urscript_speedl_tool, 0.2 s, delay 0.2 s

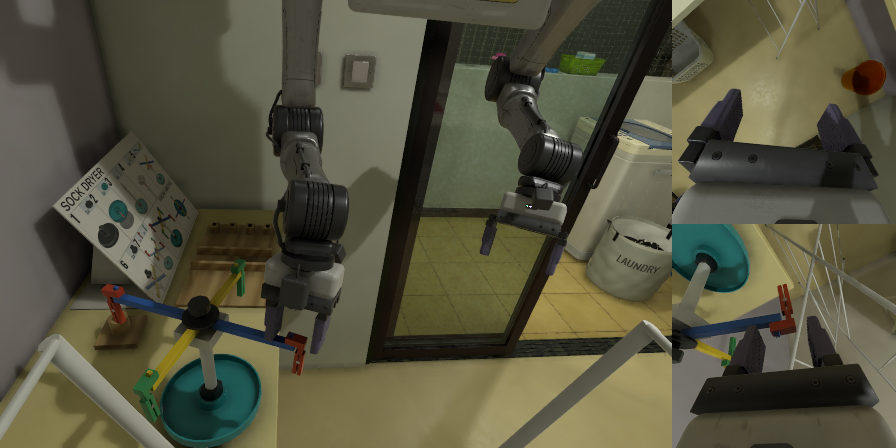R -24 407 364, -9 94 -33, 96 0 -26, 53. L 339 371 524, -21 87 -45, -80 11 59, 94. Base. Camera 645, 4 53 85, 100 -8 0

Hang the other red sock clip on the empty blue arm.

speedl(in_tool([0.060, 0.022, -0.146, 0.16, -0.01, -0.03]), a=5) # right
rq_move(61) # right
speedl(in_tool([0.000, 0.000, 0.000, 0.00, 0.00, 0.00]), a=5) # left
rq_move(0) # left
set_base([0.000, 0.000, 0.00])
